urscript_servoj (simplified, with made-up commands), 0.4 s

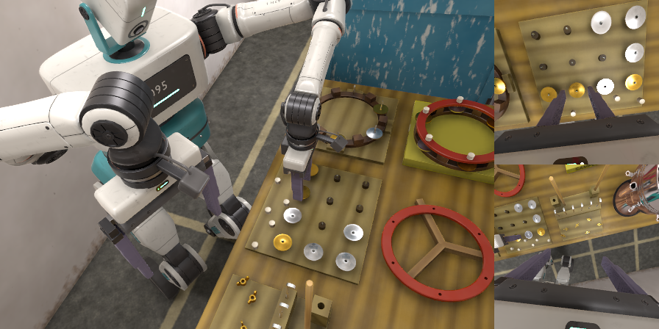R joints 140 29 -118 76 -49 101 -140, 470 -200 318, 0 0 -100, 0 -100 0, 128. L joints 110 37 -115 109 -78 73 -91, 425 152 41, 0 0 -100, 37 -93 0, 56. Torso joints 244. Base. Camera 782 -298 820, -50 41 -76, 72 69 -11
right: servoj([2.4387, 0.5119, -2.0517, 1.3323, -0.8623, 1.7599, -2.4367])
right: rq_move(0)
left: servoj([1.9219, 0.6379, -2.0027, 1.9066, -1.3680, 1.2792, -1.5851])
left: rq_move(144)
set_torso([0.244])
set_base([0.000, 0.000, 0.0000])

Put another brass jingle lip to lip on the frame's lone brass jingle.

left: servoj([1.8851, 0.6319, -2.0197, 1.9050, -1.4072, 1.2482, -1.5736])
set_base([0.000, 0.000, 0.0002])
